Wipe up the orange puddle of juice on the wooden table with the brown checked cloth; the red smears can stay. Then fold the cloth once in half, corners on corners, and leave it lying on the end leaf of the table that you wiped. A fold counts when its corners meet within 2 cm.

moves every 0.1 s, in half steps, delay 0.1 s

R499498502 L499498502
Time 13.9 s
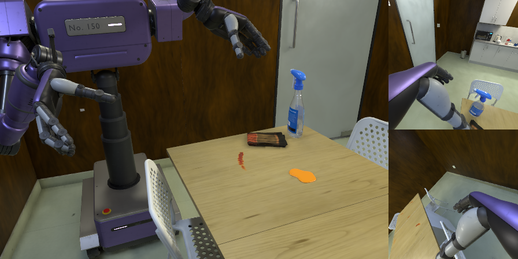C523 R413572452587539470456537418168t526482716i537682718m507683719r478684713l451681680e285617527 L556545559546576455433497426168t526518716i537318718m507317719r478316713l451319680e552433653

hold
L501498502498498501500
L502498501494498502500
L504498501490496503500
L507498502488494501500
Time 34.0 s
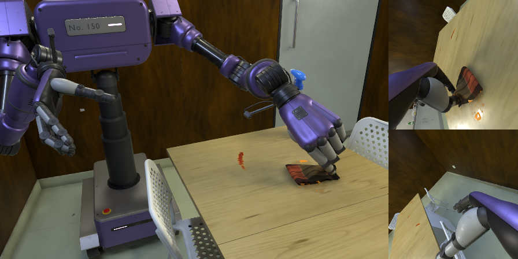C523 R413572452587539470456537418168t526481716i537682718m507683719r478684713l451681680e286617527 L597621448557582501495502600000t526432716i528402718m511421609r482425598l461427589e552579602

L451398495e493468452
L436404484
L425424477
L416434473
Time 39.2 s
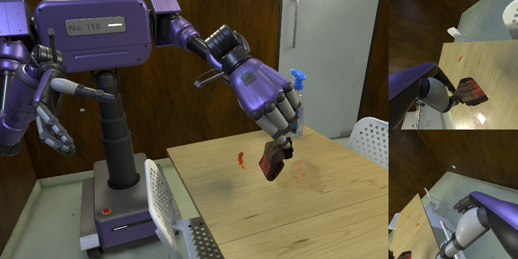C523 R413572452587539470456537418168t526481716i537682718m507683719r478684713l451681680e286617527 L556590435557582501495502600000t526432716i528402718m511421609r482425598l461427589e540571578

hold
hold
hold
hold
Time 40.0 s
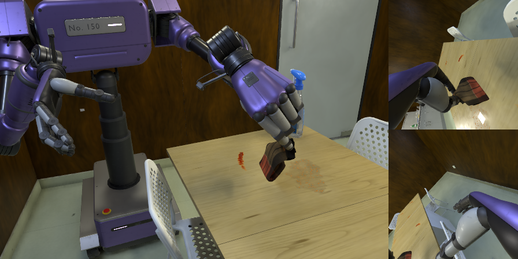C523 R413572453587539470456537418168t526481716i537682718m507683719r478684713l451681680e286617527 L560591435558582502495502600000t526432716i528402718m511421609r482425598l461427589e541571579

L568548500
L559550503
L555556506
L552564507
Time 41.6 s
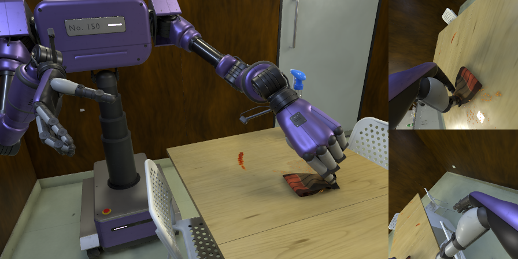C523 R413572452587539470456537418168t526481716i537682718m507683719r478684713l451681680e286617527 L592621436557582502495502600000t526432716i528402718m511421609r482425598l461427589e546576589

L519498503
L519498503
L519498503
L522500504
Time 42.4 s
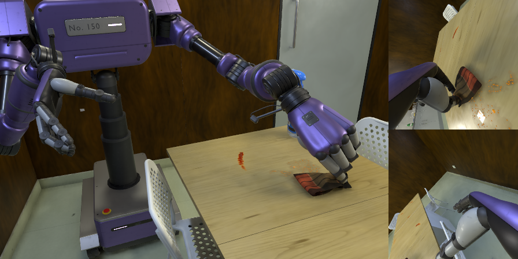C523 R413572452587539470456537418168t526481716i537682718m507683719r478684713l451681680e286617527 L602621436557582502495502600000t526432716i528402718m511421609r482425598l461427589e548574589

L520498505
L519498503
L521498502
L521498502
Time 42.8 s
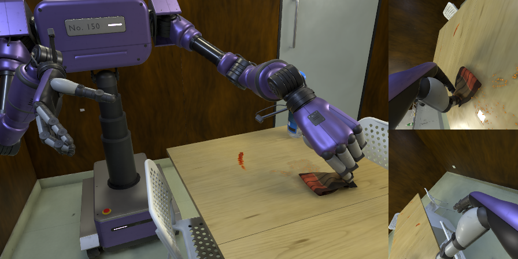C523 R413572452587539470456537418168t526481716i537682718m507683719r478684713l451681680e286617527 L606622436557582502495502600000t526432716i528402718m511421609r482425598l461427589e548573589

L520498505
L518498505
L520498505
L519498503e491484475
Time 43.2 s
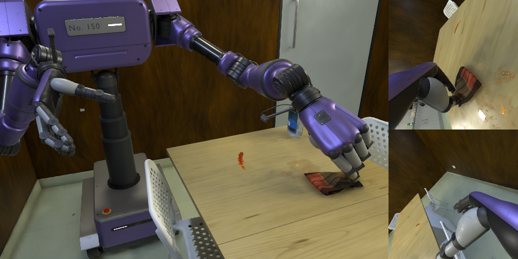C523 R413572452587539470456537418168t526481716i537682718m507683719r478684713l451681680e286617527 L610621437557582502495502600000t526432716i528402718m511421609r482425598l461427589e549572589

L515492502
L496456501
L475420501
L453400502
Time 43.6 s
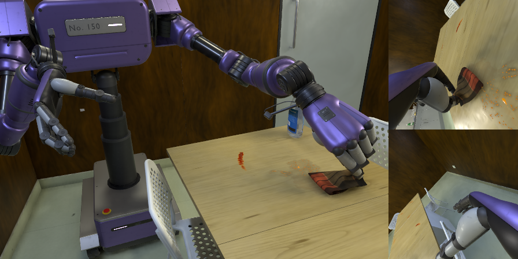C523 R414572452587539470456537418168t526481716i537682718m507683719r478684713l451681680e286617527 L611617437557582501495502600000t526432716i528402718m511421609r482425598l461427589e550570589

L438408509
L429426519
L424440531
L420448542
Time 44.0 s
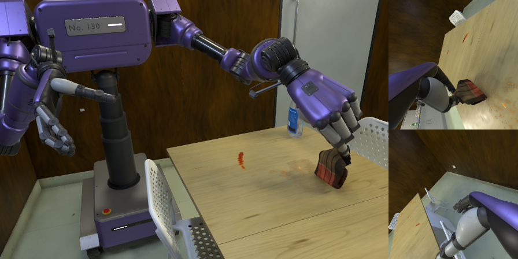C523 R413572452587539471456537418168t526481716i537682718m507683719r478684713l451681680e285617527 L598599439558582499496504600000t526432716i528402718m511421609r482425598l461427589e553568591

L418456549
L418470556
L418478557e494504493
L417484560e494504491
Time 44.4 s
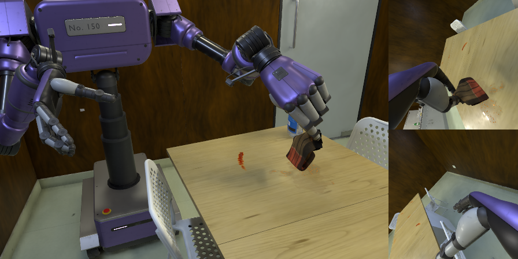C523 R413572452587539471456537418168t526481716i537682718m507683719r478684713l451681680e286617527 L580590450558581497496506600000t526432716i528402718m511421609r482425598l461427589e555571598

L423488558
L452496536
L485500512
hold
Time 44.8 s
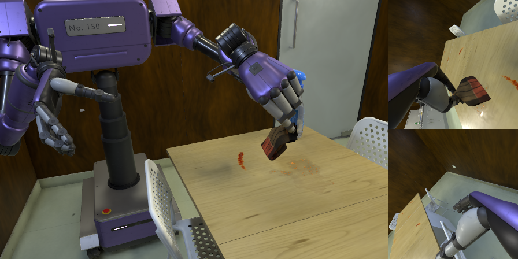C523 R413572453587539470456537418168t526481716i537682718m507683719r478684713l451681680e286617527 L567588460559581498496506600000t526432716i528402718m511422609r482425598l461427589e556574603

hold
hold
hold
hold
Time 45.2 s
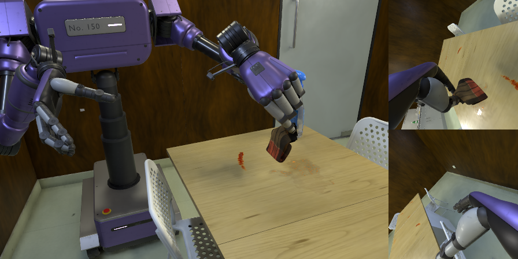C523 R413572453587539470456537418168t526481716i537682718m507683719r478684713l451681680e286617527 L567589460557582501495502600000t526432716i528402718m511422609r482425598l461427589e556573601

hold
hold
L499496502
hold
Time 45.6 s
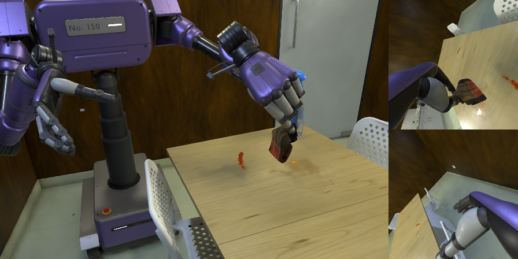C523 R413572453587539470456537418168t526481716i537682718m507683719r478684713l451681680e286617527 L567589460557582501495502600000t526432716i528402718m511422609r482425598l461427589e555573600

hold
hold
hold
hold
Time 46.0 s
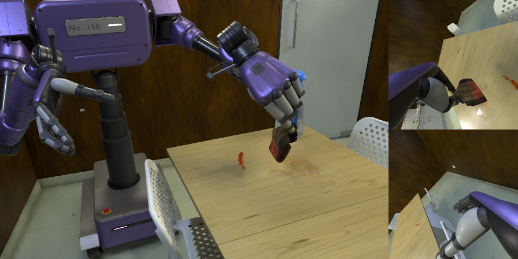C523 R413572452587539470456537418168t526481716i537682718m507683719r478684713l451681680e286617527 L567589460557582501495502600000t526432716i528402718m511422609r482425598l461427589e555573600

hold
hold
hold
hold
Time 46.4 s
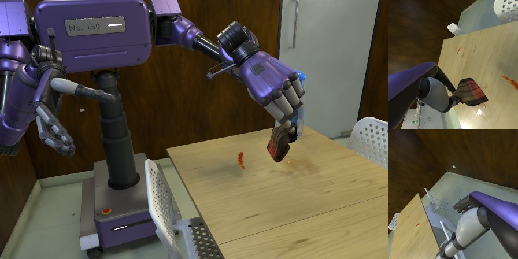C523 R413572452587539470456537418168t526481716i537682718m507683719r478684713l451681680e286617527 L567589460557582501495502600000t526432716i528402718m511422609r482425598l461427589e555573600

hold
hold
hold
hold
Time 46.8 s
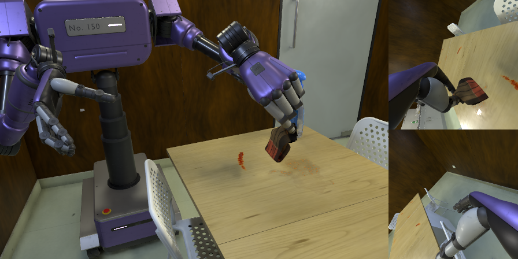C523 R413572452587539470456537418168t526481716i537682718m507683719r478684713l451681680e286617527 L567589460557582501495502600000t526432716i528402718m511422609r482425598l461427589e556573600

hold
hold
hold
hold
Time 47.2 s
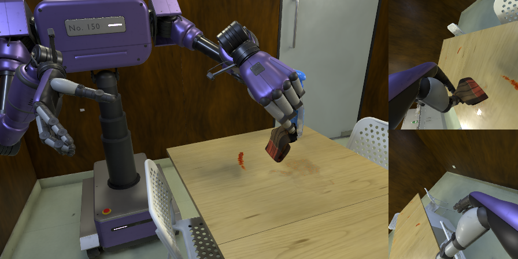C523 R413572452587539470456537418168t526481716i537682718m507683719r478684713l451681680e286617527 L567589460557582501495502600000t526432716i528402718m511422609r482425598l461427589e556573600

hold
hold
hold
hold
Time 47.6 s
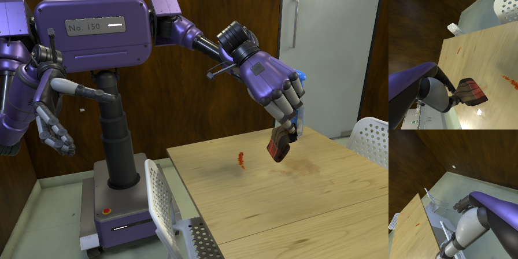C523 R413572452587539470456537418168t526481716i537682718m507683719r478684713l451681680e286617527 L567589460557582501495502600000t526432716i528402718m511422609r482425598l461427589e556573600

hold
hold
hold
hold
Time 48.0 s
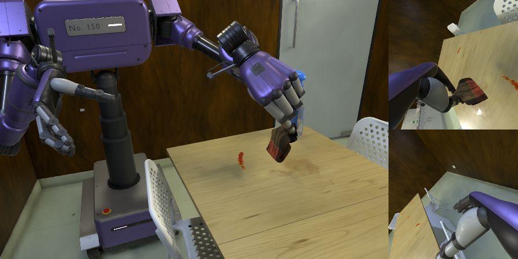C523 R413572452587539470456537418168t526481716i537682718m507683719r478684713l451681680e286617527 L567589460557582501495502600000t526432716i528402718m511422609r482425598l461427589e556573600

hold
hold
hold
L476514482499486498500
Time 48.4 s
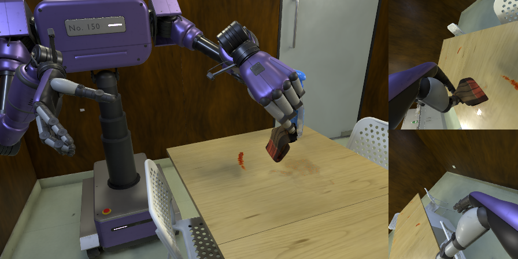C523 R413572452587539470456537418168t526481716i537682718m507683719r478684713l451681680e286617527 L567589460557582501495502600000t526432716i528402718m511422609r482425598l461427589e556573600

L456532460501474496500
L452544455502468493500
L473544468502468491500
L502550493500480494500
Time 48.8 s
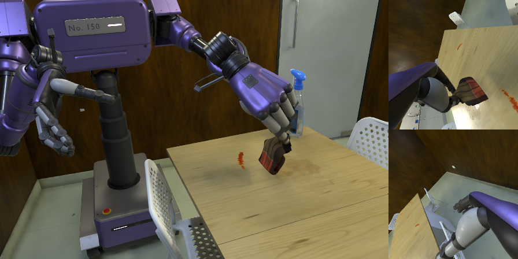C523 R413572452587539470455537419168t526481716i537682718m507683719r478684713l451681680e286617527 L560596453557581513476501597000t525432716i528402718m511422609r482425598l461427589e546575588

L527558509499492496500
L548564518
L553564521
L546558518e510516530
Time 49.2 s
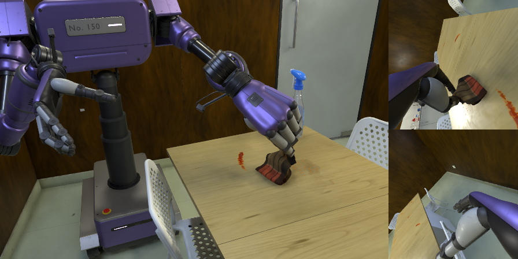C523 R413572452587539470456537418168t526481716i537682718m507683719r478684713l451681680e286617527 L567609455557580519468500595000t525432716i528403718m511422609r482425598l461427589e542579587

L535550515e506512523
L526542512
L519534509
L519518509
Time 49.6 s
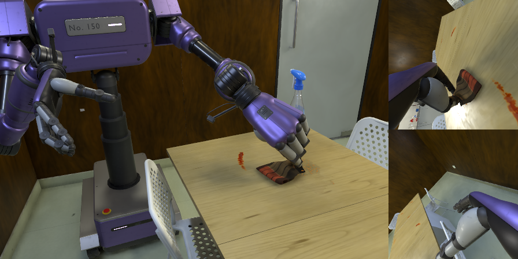C523 R413572453587539470456537418168t526481716i537682718m507683719r478684713l451681680e286617527 L574620457557580518469501595000t525432716i528403718m511422609r482425598l461427589e545582594

L521504509498500499500
L521500509
L521500509
L519500509
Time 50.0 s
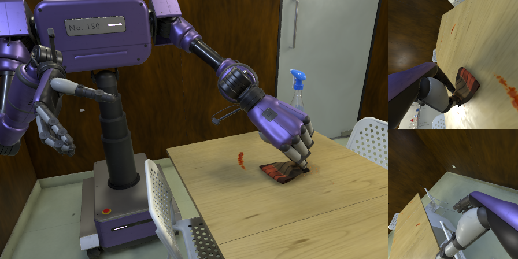C523 R413572452587539470456537418168t526481716i537682718m507683719r478684713l451681680e286617527 L578622458558580517469502595000t525432716i528402718m511422609r482425598l461427589e547583597

L519498509
L521498509
L523498508
L521500509
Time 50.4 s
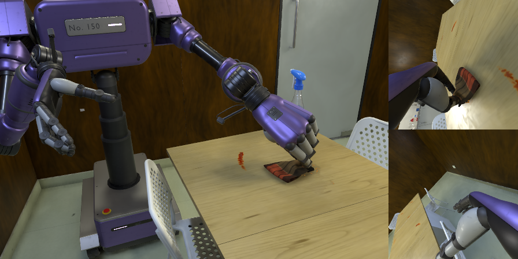C523 R413572452587539470456537418168t526481716i537682718m507683719r478684713l451681680e286617527 L583622460558580517469502595000t525432716i528402718m511422609r482425598l461427589e548582599

L519498507
L519498507
L521498509
L521500509
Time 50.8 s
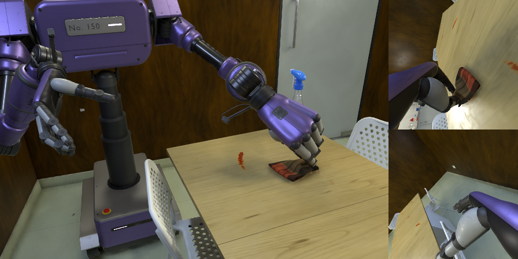C523 R413572452587539470456537418168t526481716i537682718m507683719r478684713l451681680e286617527 L587622461558580517469502595000t525432716i528402718m511422609r482425598l461427589e550582601

L521498509
L521498509
L521498509
L521500509
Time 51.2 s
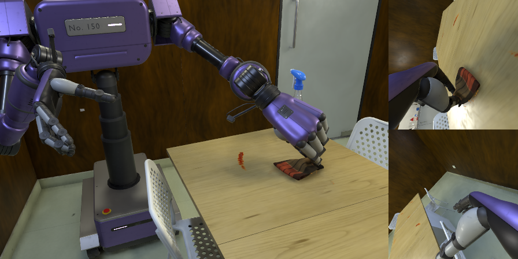C523 R413572452587539470456537418168t526481716i537682718m507683719r478684713l451681680e286617527 L591622462558580517469502595000t525432716i528402718m511422609r482425598l461427589e551581603

L521500507
L521500509
L519498509
L519498509e499492490
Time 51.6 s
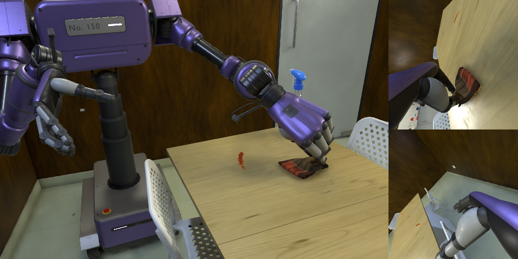C523 R413572452587539470456537418168t526481716i537682718m507683719r478684713l451681680e286617527 L596622464558580517469502595000t525432716i528402718m511422609r482425598l461427589e553580604

L521498509
L521498509
L519500507
L521498509
